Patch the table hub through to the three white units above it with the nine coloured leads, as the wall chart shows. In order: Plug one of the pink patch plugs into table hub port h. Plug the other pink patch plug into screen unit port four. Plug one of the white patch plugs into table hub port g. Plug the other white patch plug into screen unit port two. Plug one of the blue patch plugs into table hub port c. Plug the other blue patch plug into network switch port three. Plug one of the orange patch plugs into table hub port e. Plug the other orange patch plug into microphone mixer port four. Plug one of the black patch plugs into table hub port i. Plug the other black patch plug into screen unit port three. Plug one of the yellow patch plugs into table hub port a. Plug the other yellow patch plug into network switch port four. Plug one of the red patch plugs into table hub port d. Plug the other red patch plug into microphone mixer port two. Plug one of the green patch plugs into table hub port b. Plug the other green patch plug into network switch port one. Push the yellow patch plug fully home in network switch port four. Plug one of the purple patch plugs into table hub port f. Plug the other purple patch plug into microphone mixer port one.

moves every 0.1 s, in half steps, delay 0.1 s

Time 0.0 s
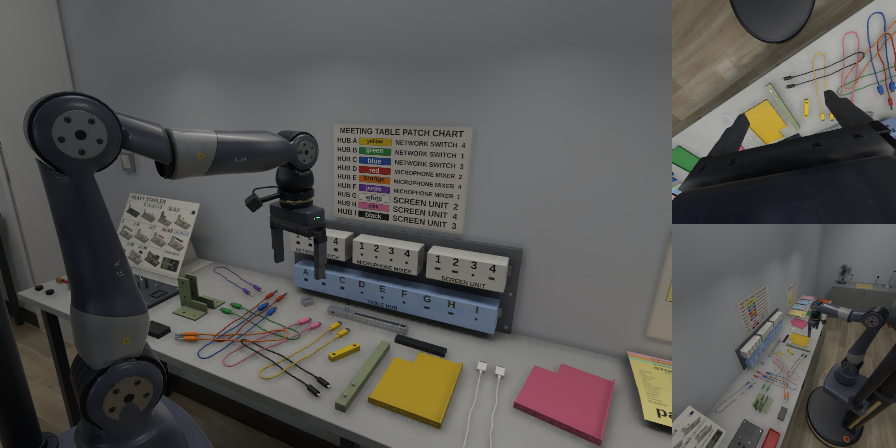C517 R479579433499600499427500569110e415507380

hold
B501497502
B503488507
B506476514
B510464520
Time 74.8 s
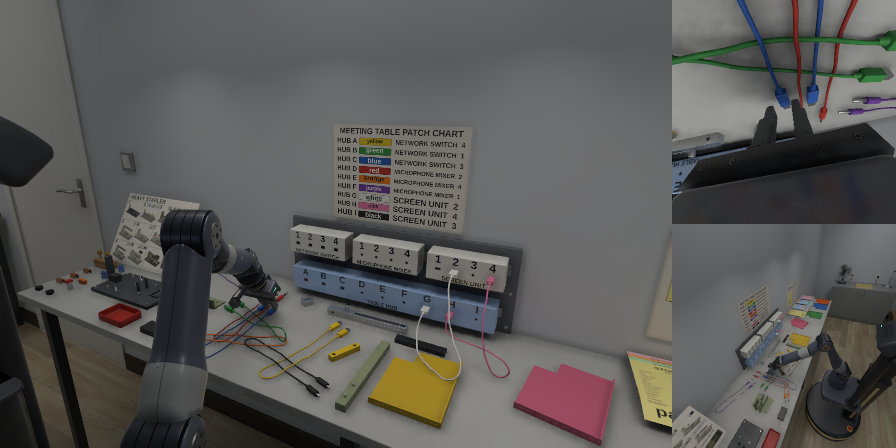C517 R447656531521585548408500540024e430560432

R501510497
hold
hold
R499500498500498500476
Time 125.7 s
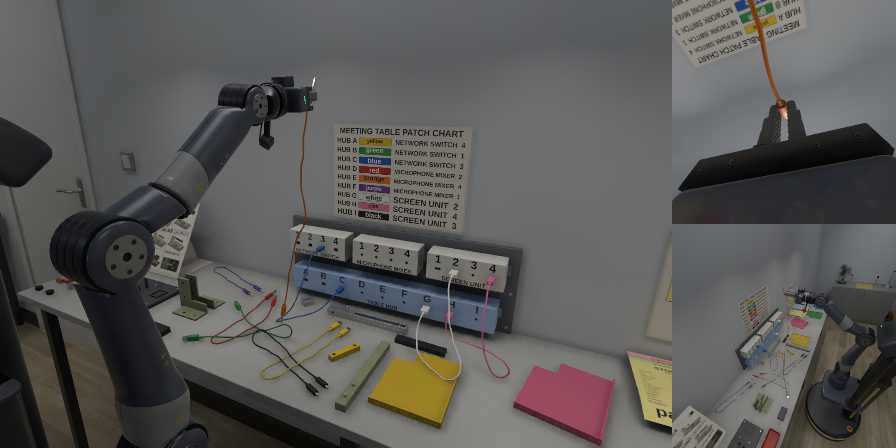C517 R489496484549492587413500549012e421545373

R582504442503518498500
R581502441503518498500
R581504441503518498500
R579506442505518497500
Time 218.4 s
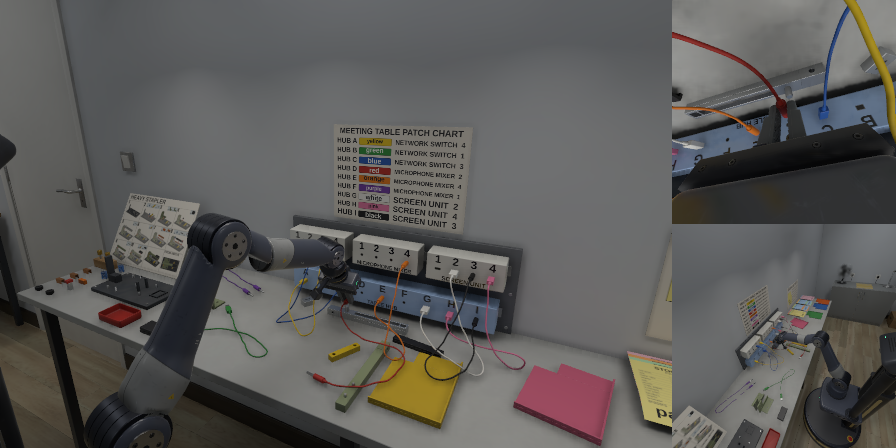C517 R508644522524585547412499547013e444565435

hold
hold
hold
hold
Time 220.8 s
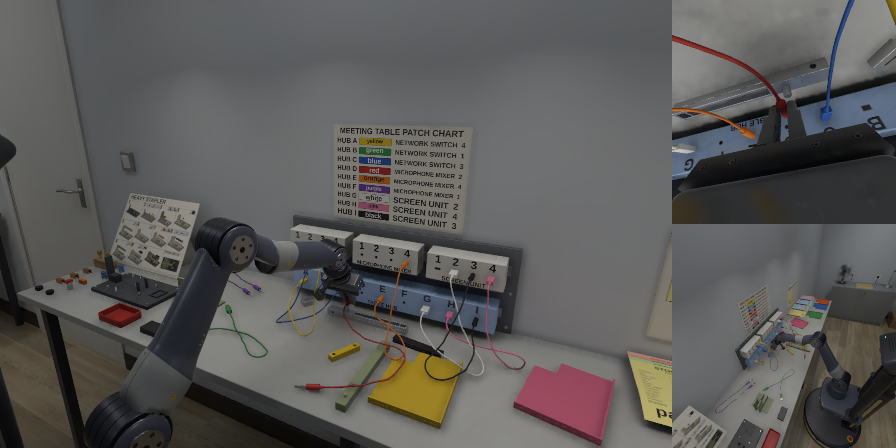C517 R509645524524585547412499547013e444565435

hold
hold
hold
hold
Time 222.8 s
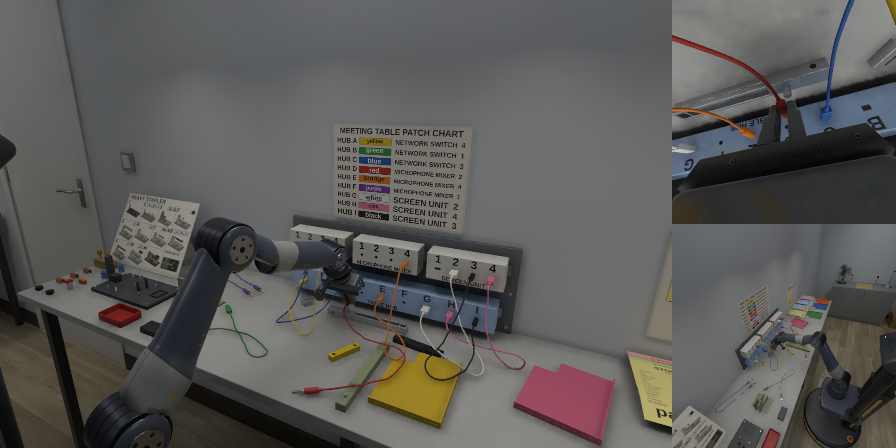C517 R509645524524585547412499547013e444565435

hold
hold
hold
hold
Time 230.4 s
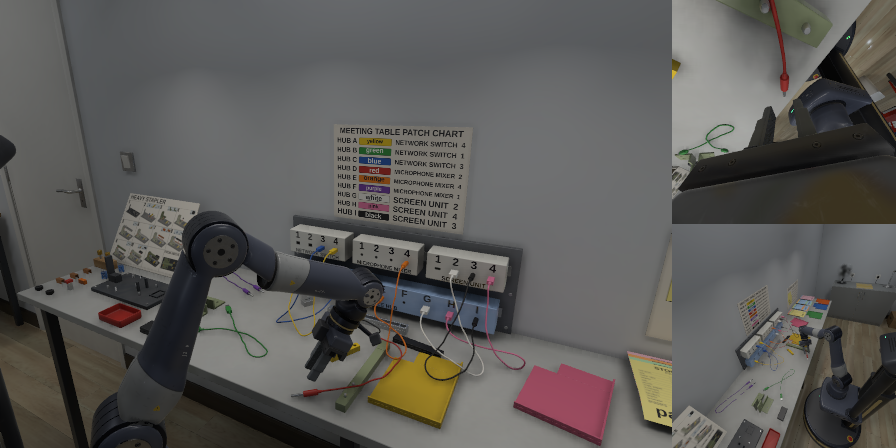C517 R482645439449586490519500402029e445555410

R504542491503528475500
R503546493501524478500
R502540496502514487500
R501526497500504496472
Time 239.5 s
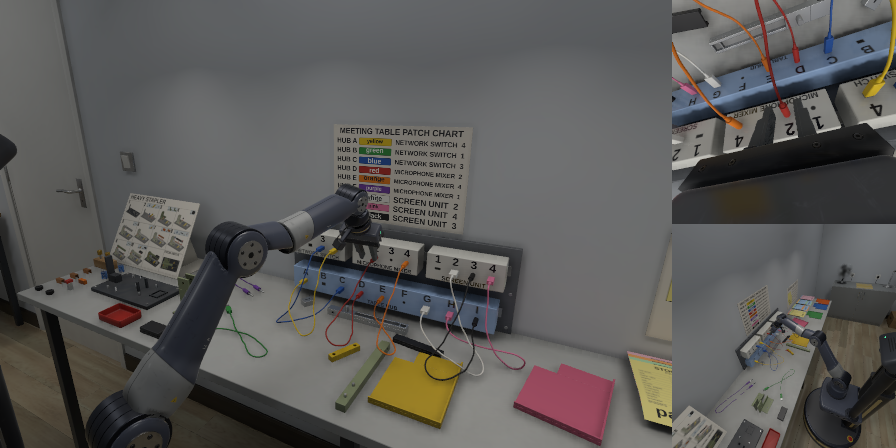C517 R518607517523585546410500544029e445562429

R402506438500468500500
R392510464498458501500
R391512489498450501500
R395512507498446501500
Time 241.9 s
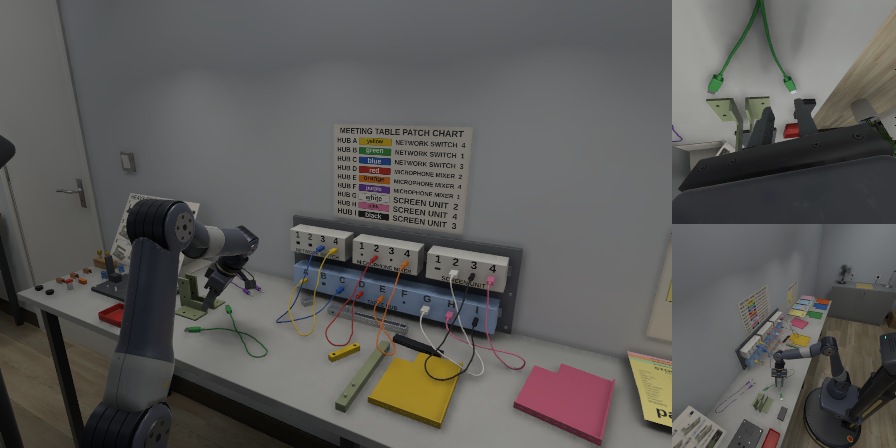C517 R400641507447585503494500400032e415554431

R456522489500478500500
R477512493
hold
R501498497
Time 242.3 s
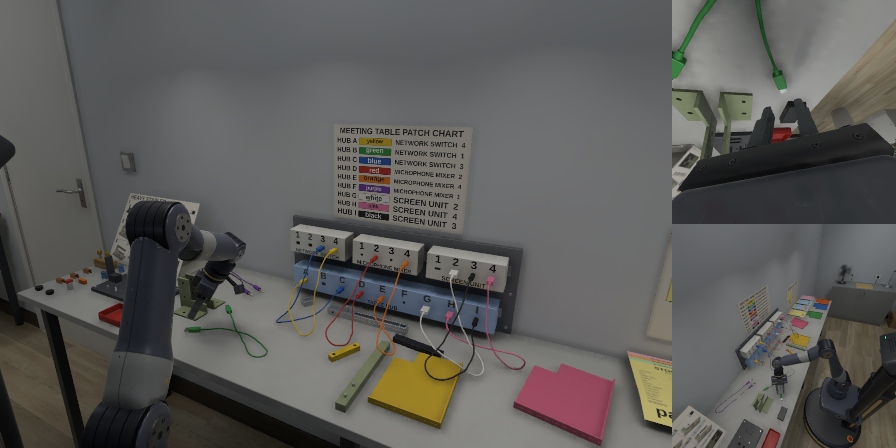C517 R394644506447585498504500400032e414555433

hold
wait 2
R503500501
hold
R503500501
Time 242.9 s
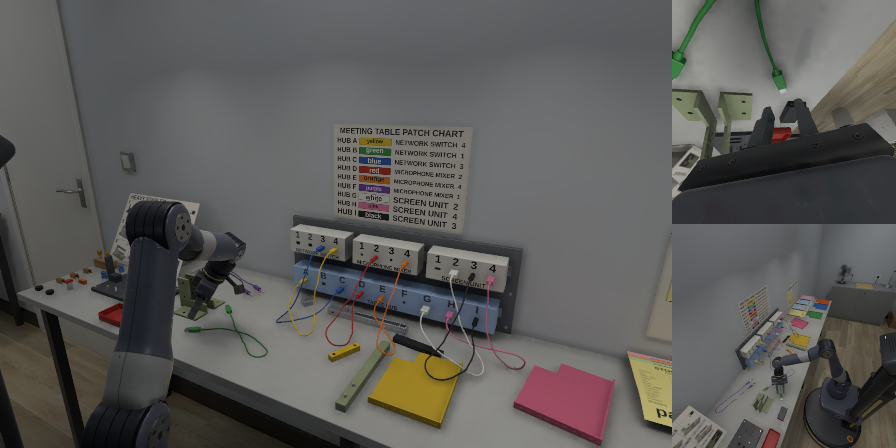C517 R394644506447585498504500400032e414555433

hold
hold
R501498497
R500512496
R497534495
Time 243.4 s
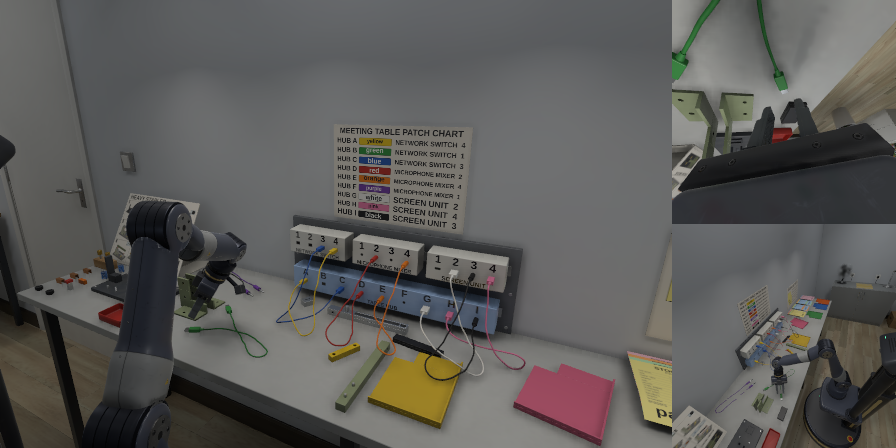C517 R394644506447585498504500400032e414555433

R495550496
R496548498
R499540498
R502528499
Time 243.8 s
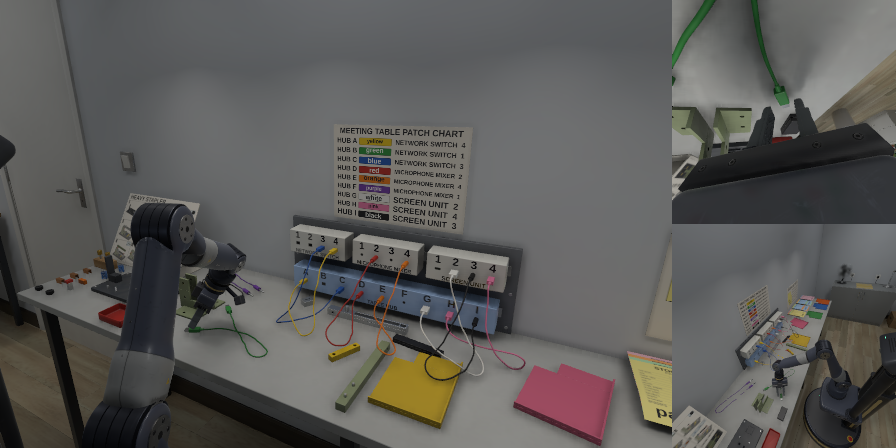C517 R393655505447585498504500400032e414558438

R502516499
R501506497
hold
R501502497500500500469
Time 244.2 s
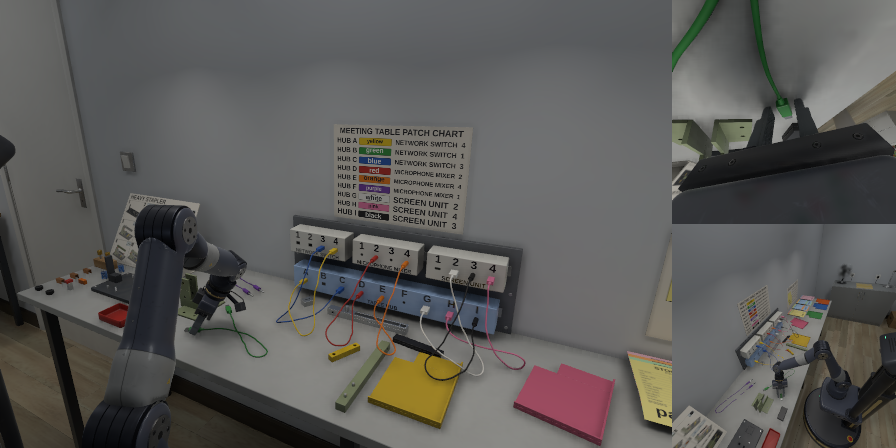C517 R394658506447585498504500400032e414558439

hold
hold
hold
hold
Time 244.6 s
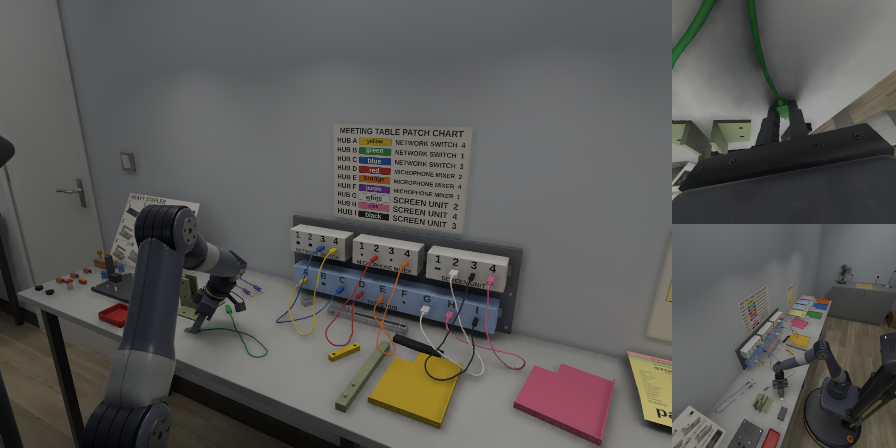C517 R394658505447585497504499400016e414558439

hold
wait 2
R503472501503504501500
R510440501503508501500
R519418496500518500500
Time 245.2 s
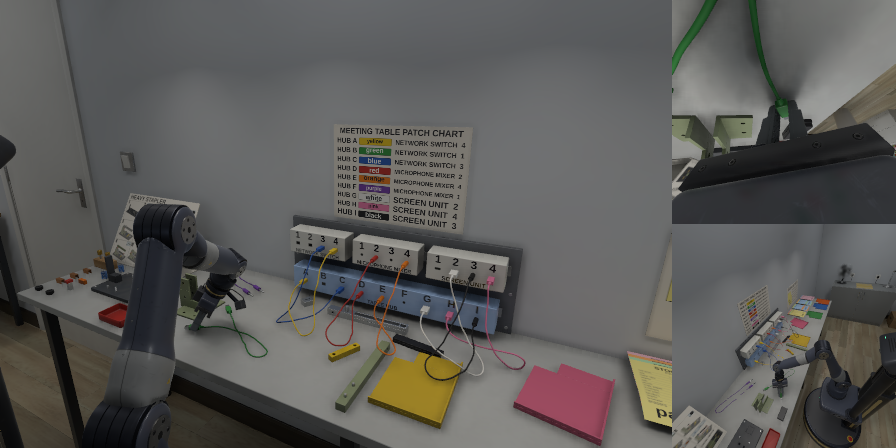C517 R395652506447585500501501400015e414556435

R528418492498532501500
R536428490500544500500
R540442490500550500500
R543454493500554500500
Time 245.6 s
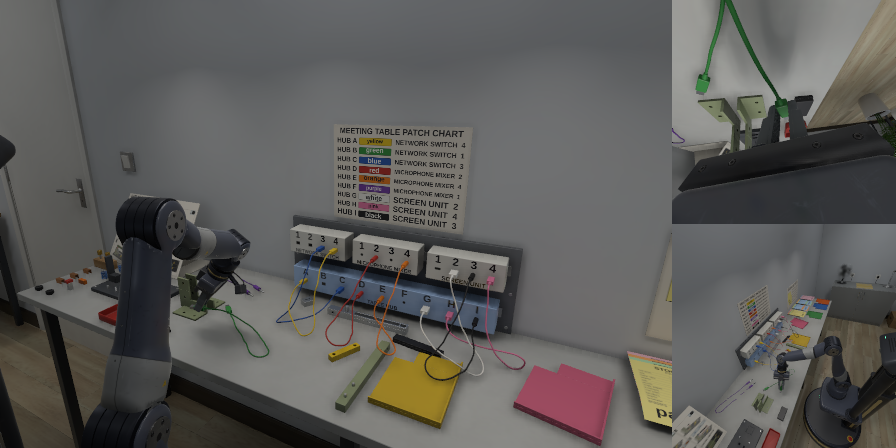C517 R402636504449585515471500404015e414550421

R546464496500554500500
R548472499500554500500
R549476501500554500500
R551482504500554500500
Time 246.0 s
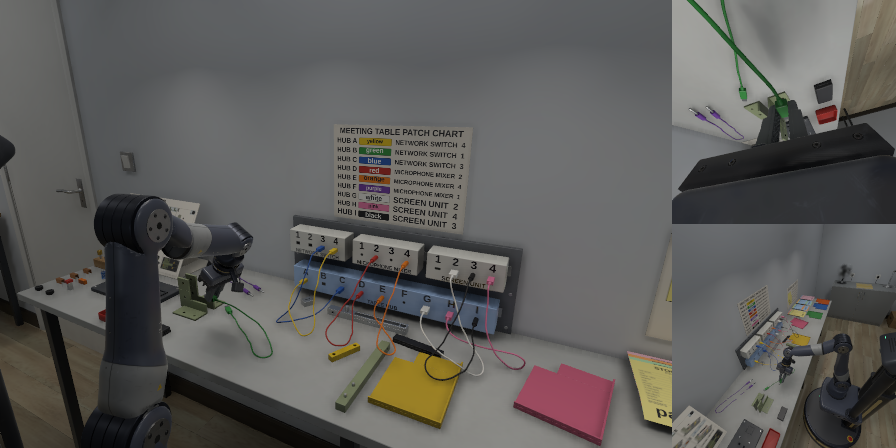C517 R412630504460585534435500424015e413546409

R554488508500554500500
R556492511502554499500
R556496511502554499500
R557500513500554500500
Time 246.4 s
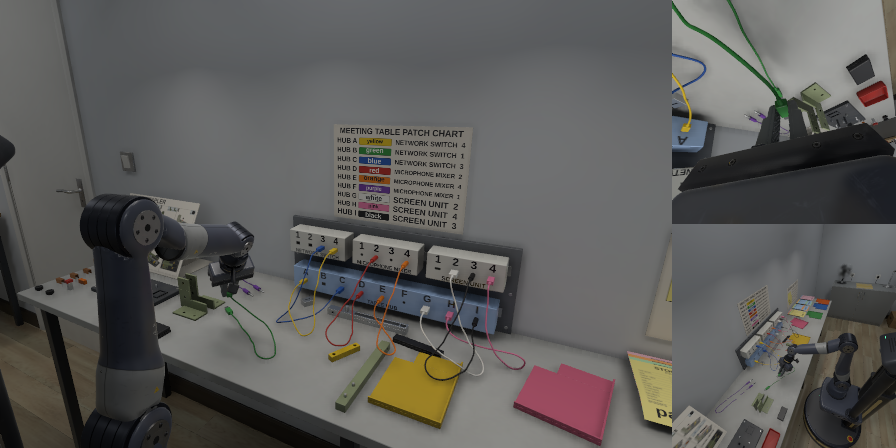C517 R424628506477585548410500457015e412545404

R559504513500556500500
R561508517500554500500
R562508518501554502500
R566508524500556500500
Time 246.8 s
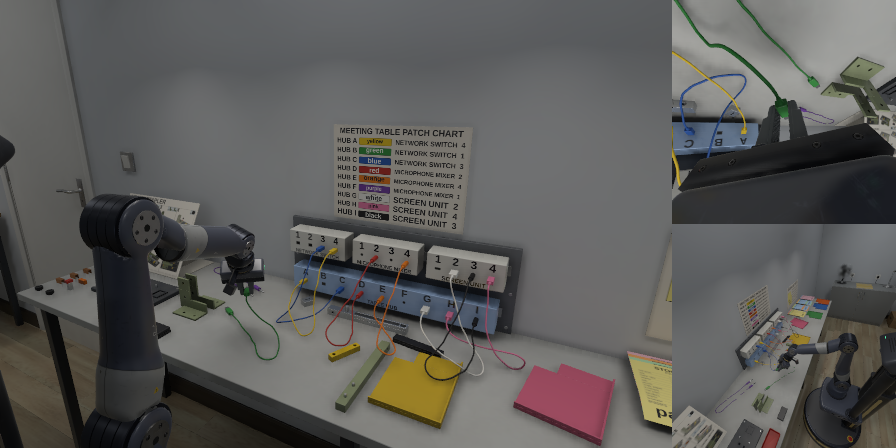C517 R436629509495585553400500492015e412546405

R569510529500554500500
R570514539500550500500
R572514550502544499500
R567516560502534499500
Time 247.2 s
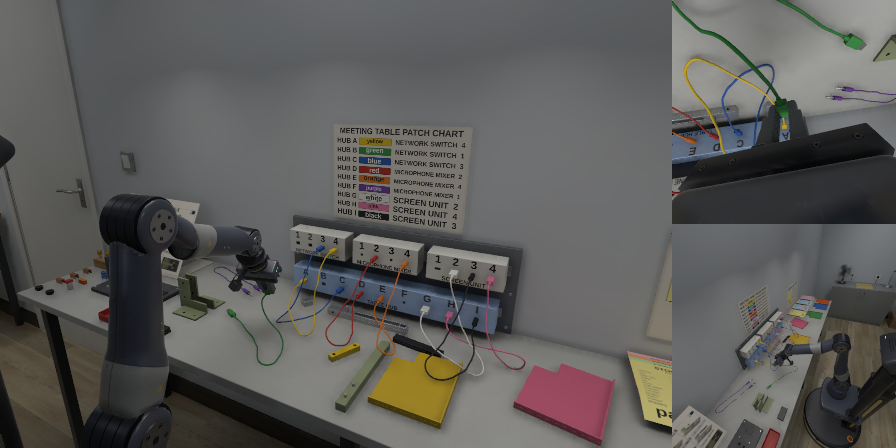C517 R451632517516585550405500530015e415547413

R559516563500522500500
R556518562500514500500
R556518555502510499500
R555516541
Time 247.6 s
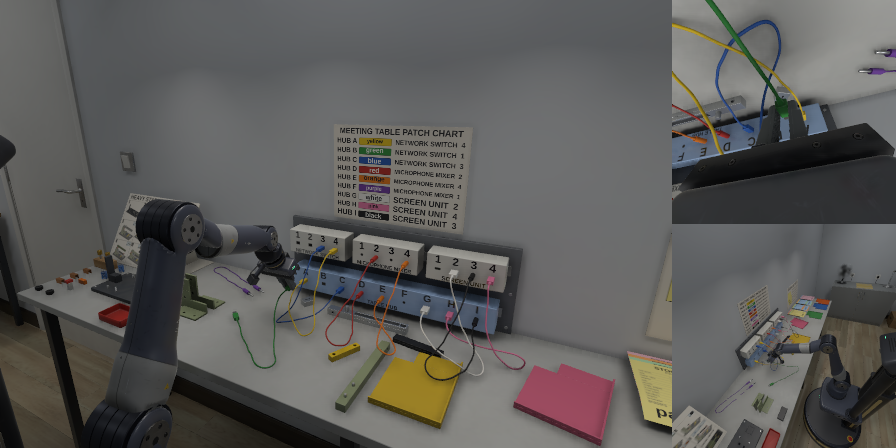C517 R464636531524585547411500545015e421553428

R557516533
R549518531
R543522533501502502500
R533522532
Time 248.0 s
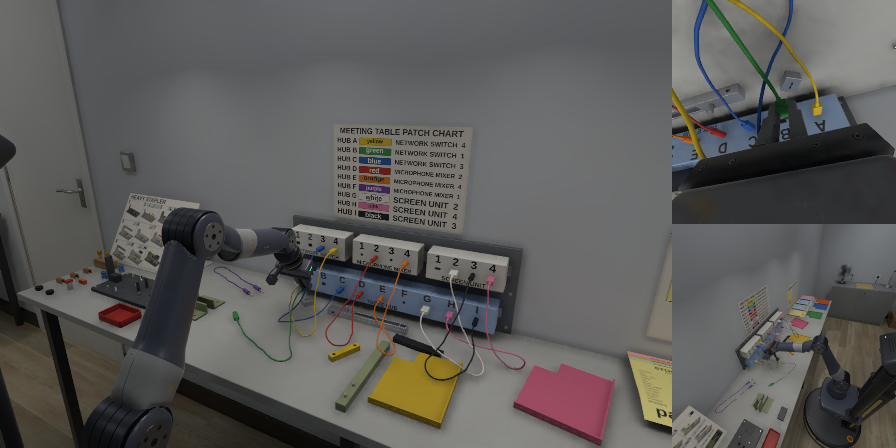C517 R476641540524585547412500547015e429562440

R524520528
R512512516
R505502504
hold
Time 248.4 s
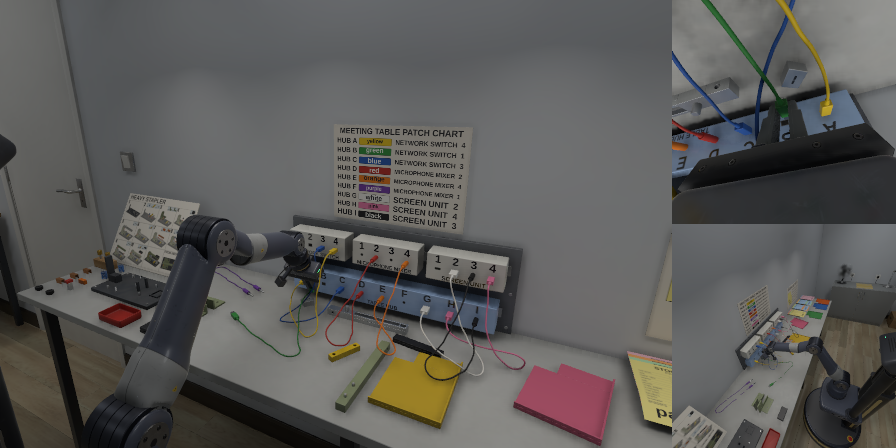C517 R480645544524585547412500547015e432566444

hold
R499498498
hold
hold
R499498498
hold
R499498498
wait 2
R505496501
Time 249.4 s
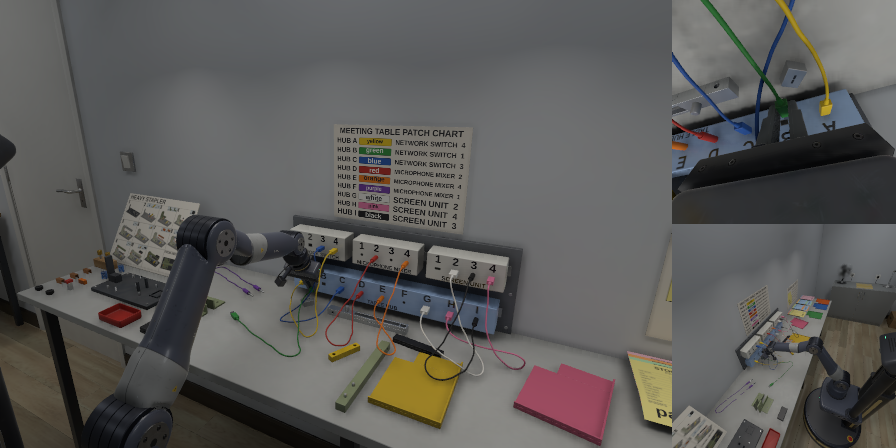C517 R480644544524585547412500547015e432566444

R511496503497500499500
R515496502496500500500
R514496503
R511498507
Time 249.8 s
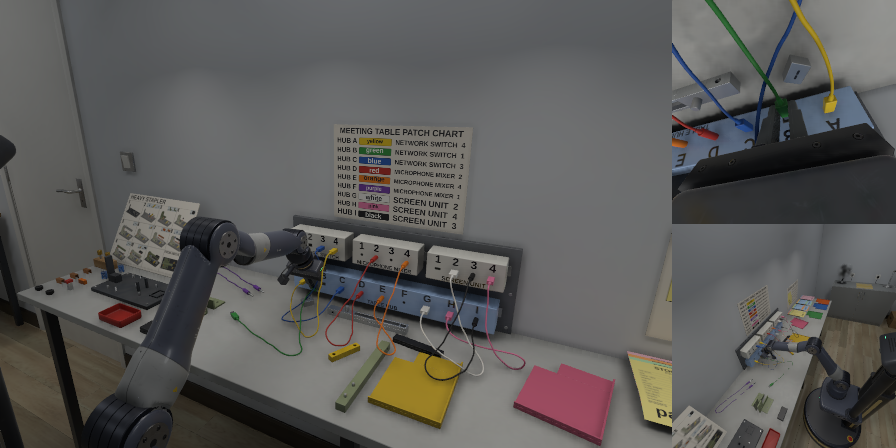C517 R482644545524586545412500547015e433567445

R507500508
R506502506
R505502504
R504502507
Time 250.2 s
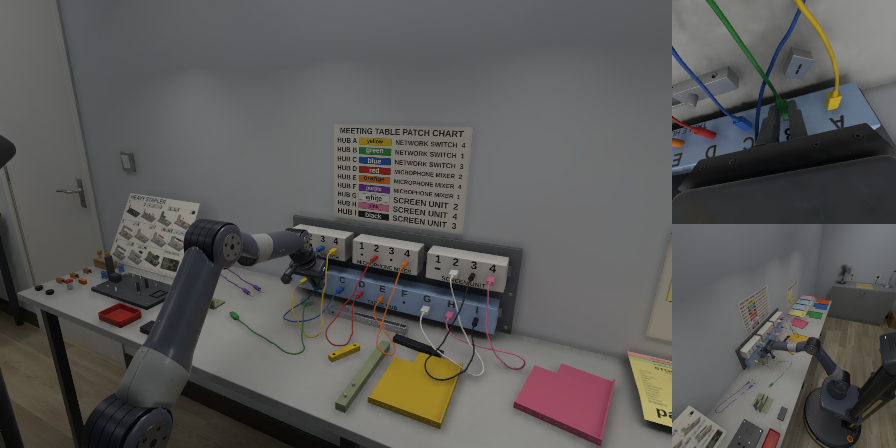C517 R484644546525586546412500547015e434569446

R504498507
R507498512
R509498518
R511496522
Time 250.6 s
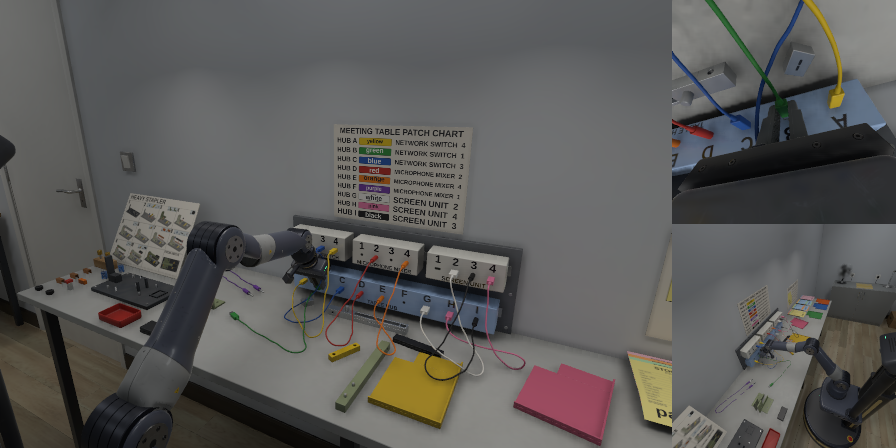C517 R485645548525585546412500547015e435570448

R512496523
R511496522
hold
hold
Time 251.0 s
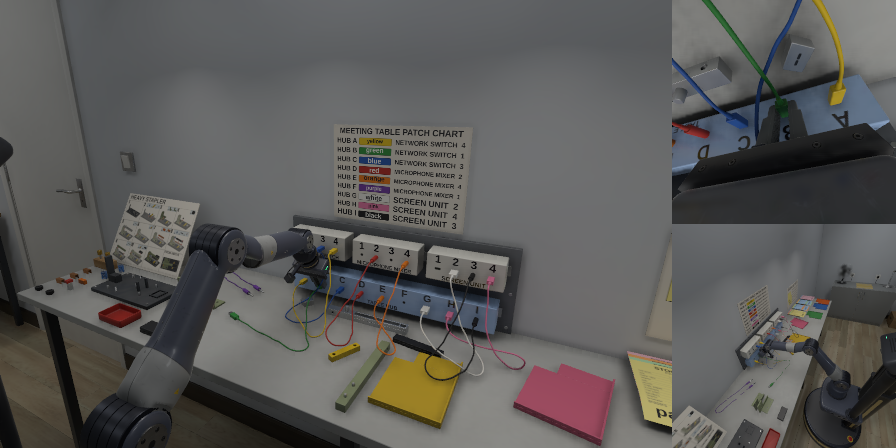C517 R486645550525585547412500547015e436572449

R501496506
R496496498
R495496496
hold
hold
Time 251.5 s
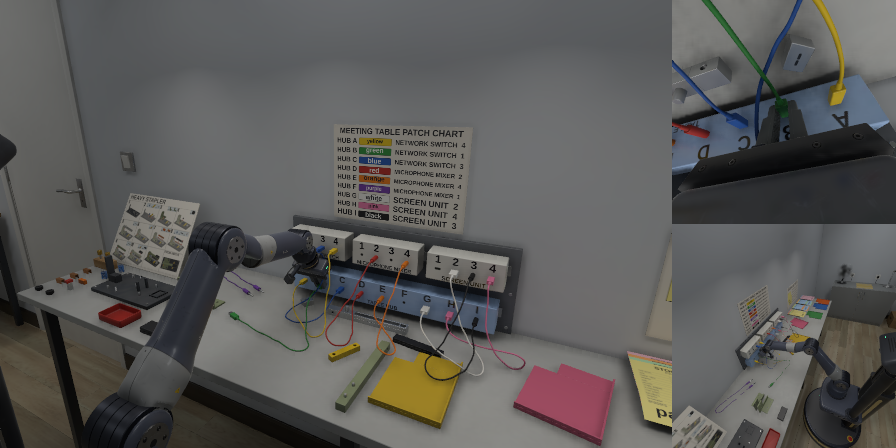C517 R486645550525584547412500547015e435571449

R497496499
R498496501494500501515
hold
hold
hold
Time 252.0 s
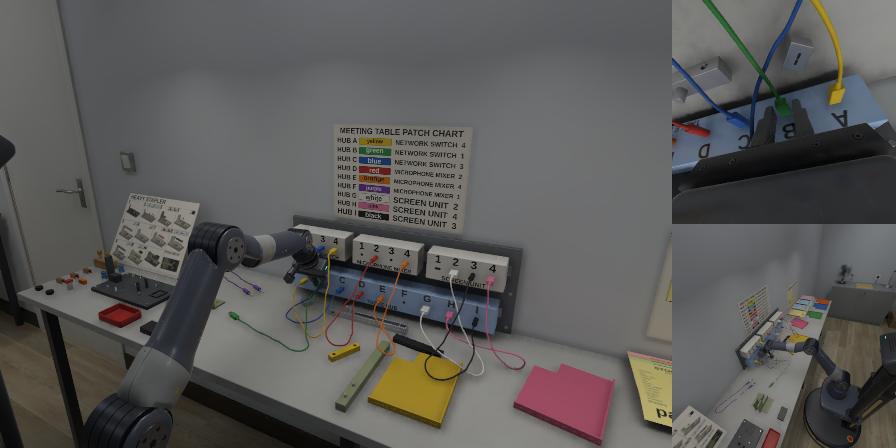C517 R486644550525584547412500547030e435571449

R499496498
R490478487494498501500
R476460472494494501500
R453456456496482500500
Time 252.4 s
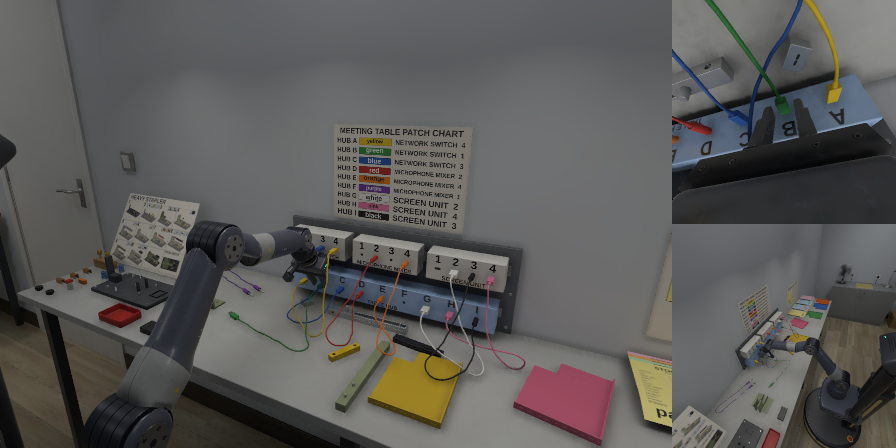C517 R483641547524585547411500546030e434568446

R429464444496470500500
R412474443498462501500
R403482447498454501500
R398488451498448501500
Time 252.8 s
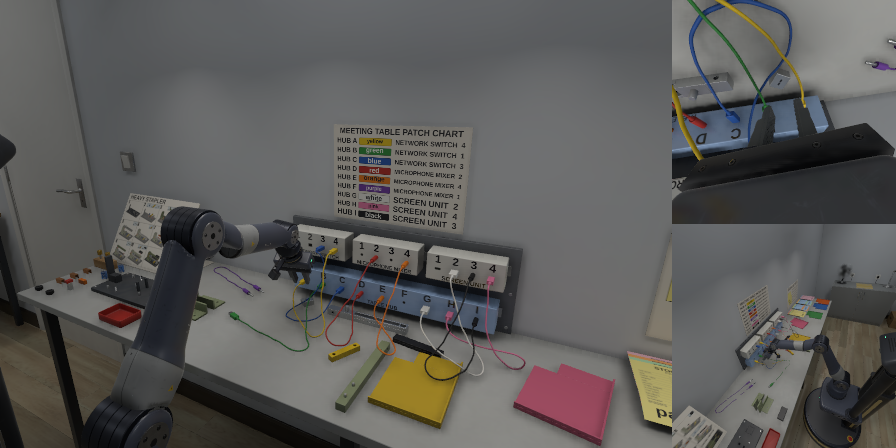C517 R468635537513585550403500524030e428559436

R399490456500446500500
R401494464500446500500
R405498471500446500500
R409504473500446500500
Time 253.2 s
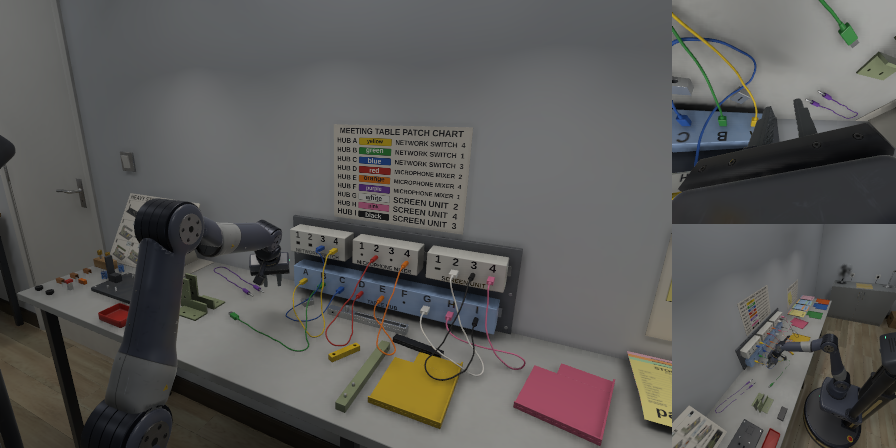C517 R444633528490585551402501479030e421552425

R411510476499446503500
R414524482499446503500
R419536486500448500500
R437542491500458500500
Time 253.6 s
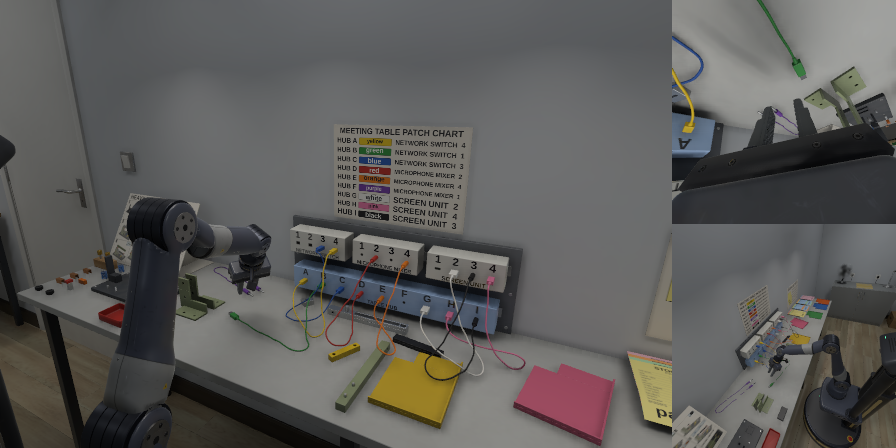C517 R427637525472585544416500446030e419552425

R454540497501468502500
R478526499501484502500
R493508497
R501500497500500500500
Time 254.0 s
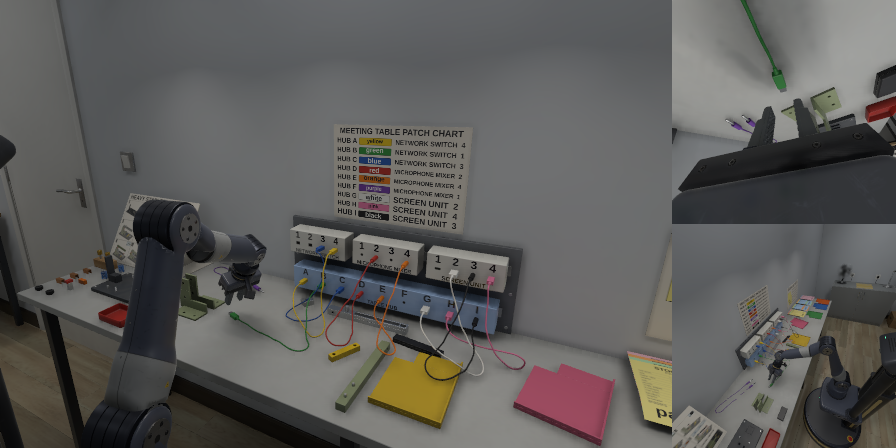C517 R419644524464585539427500431030e419554430

hold
R500502500
R498522501
R498546501
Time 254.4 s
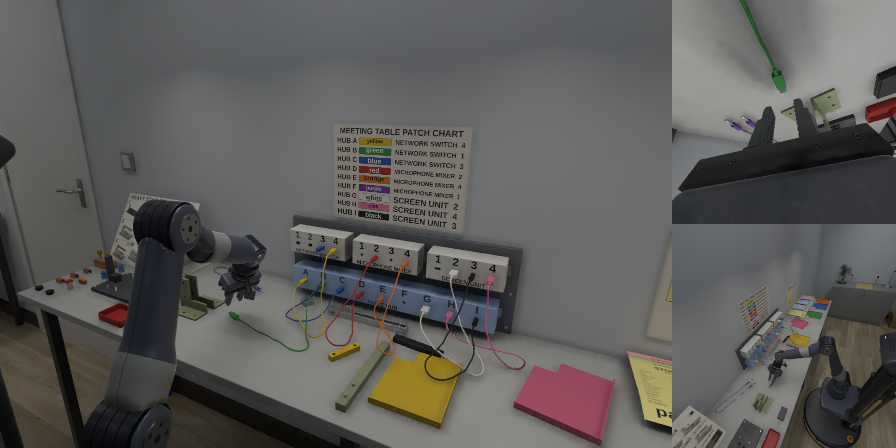C517 R419645524464585539427500431030e419554430

R498552501
R500546500
R500534500
R502522499
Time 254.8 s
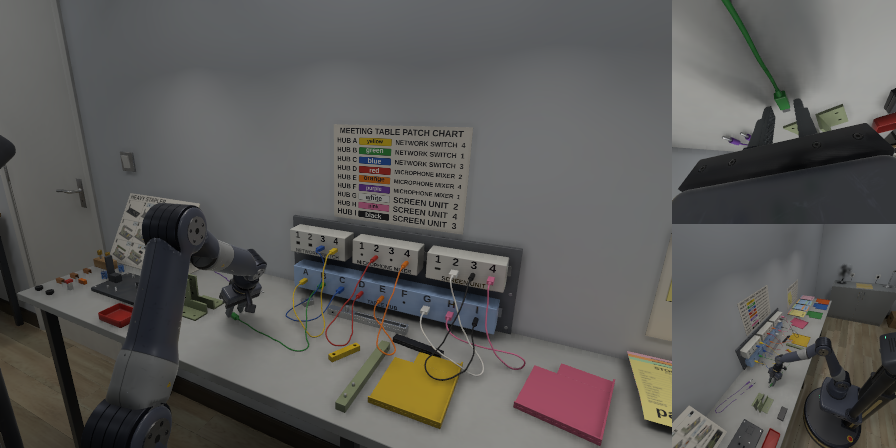C517 R418657525464585538427500431030e420557436

R501510497
hold
hold
R501502497500500500470
hold
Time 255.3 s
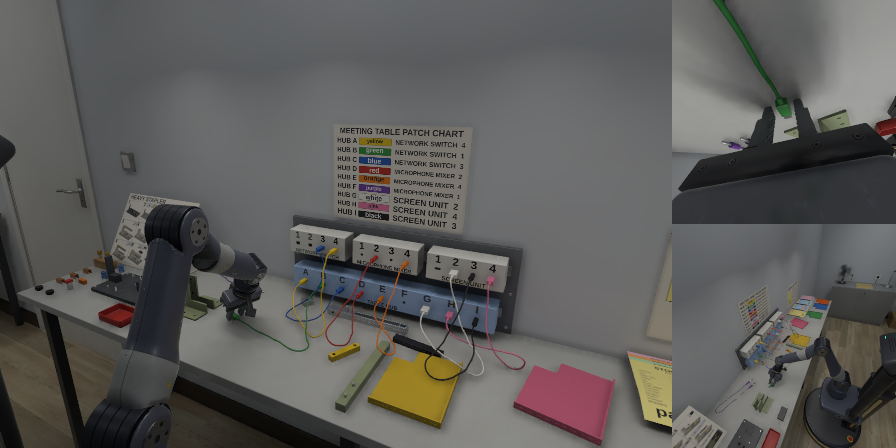C517 R418658525463585539427500431030e420558436

hold
hold
hold
hold
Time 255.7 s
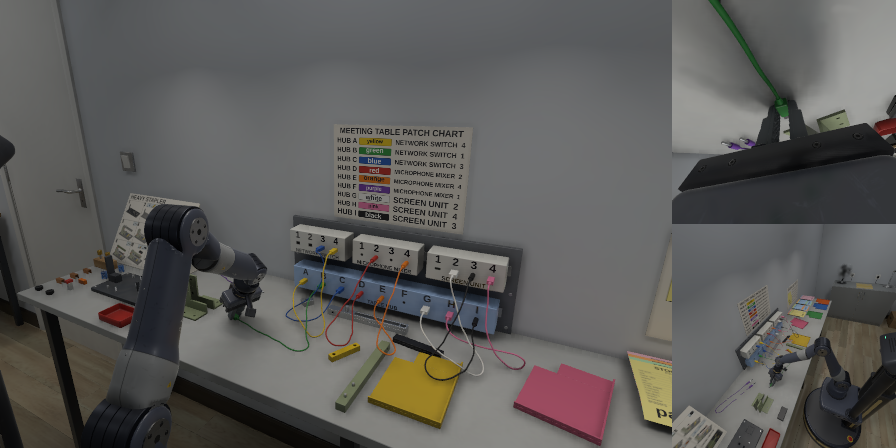C517 R418658525463585539428500431015e420558436

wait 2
R503472498500502500500
R507442496500504500500
R513422499500510500500
R521418508500518500500
R532422523500532500500
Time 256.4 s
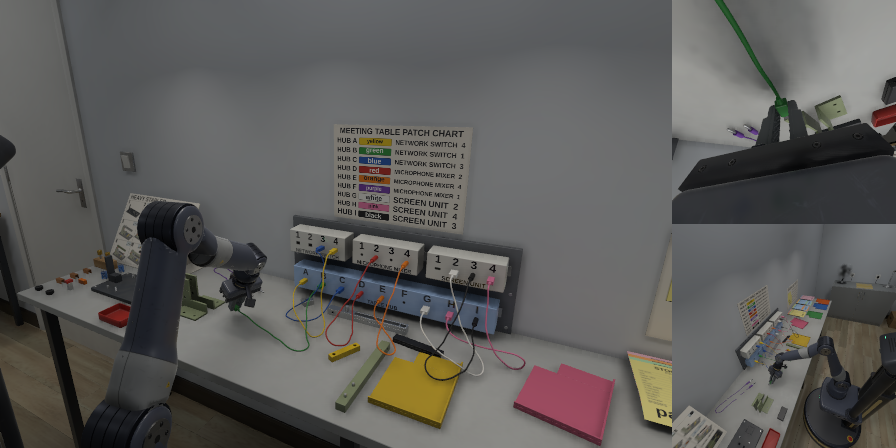C517 R420645525466585541424500436015e419554429

R542426535500544500500
R549436538500550500500
R551442539500552500500
R550446537502552499500
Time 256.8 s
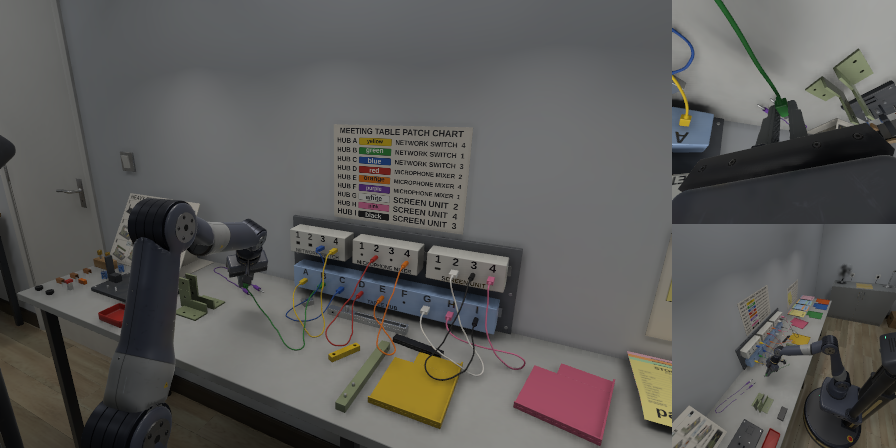C517 R430630532481585549407500464015e418553427

R551448535502552499500
R552450532501552502500
R552454529501550502500
R554456531500552500500
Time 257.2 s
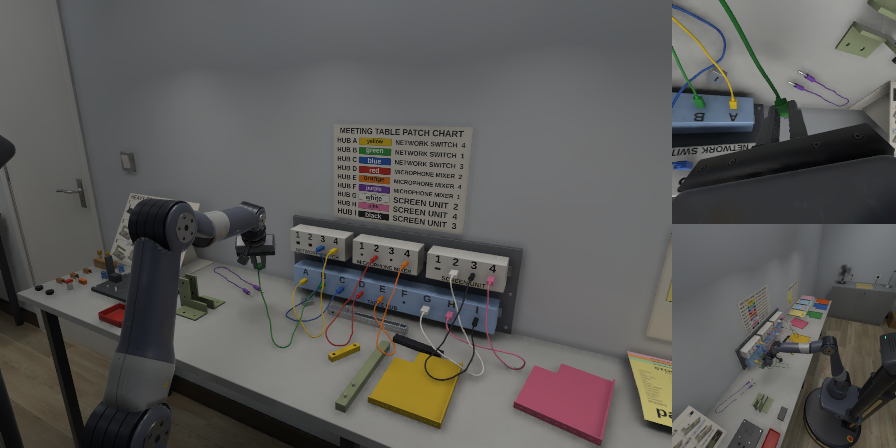C517 R441620540501585553400500502015e418554430

R554460531500552500500
R553472534502548499500
R550480537502542499500
R539492542500526500500
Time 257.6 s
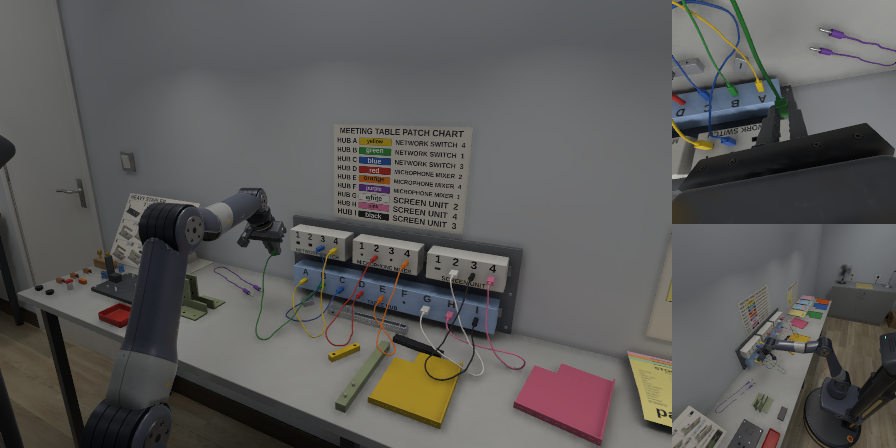C517 R453612548521585549408500538015e420559439

R528500539500512500500
R517502525
hold
hold
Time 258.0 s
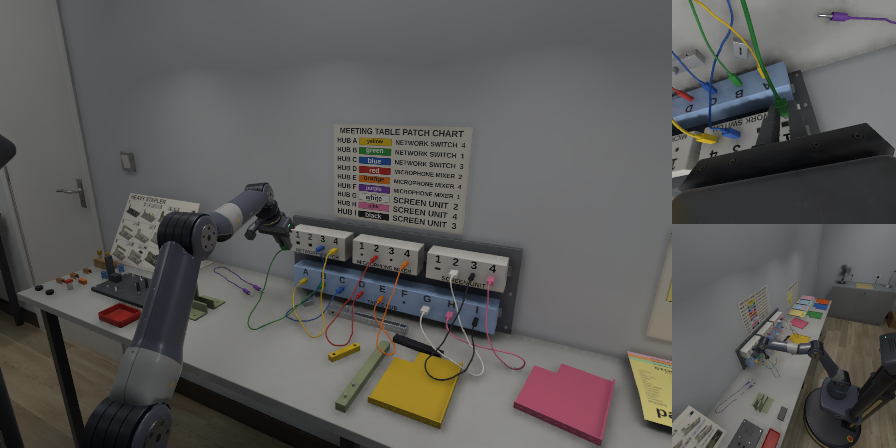C517 R458612555525585546412501547015e422564446

hold
R508496502503500501500
R517494509
R521494511503502501500
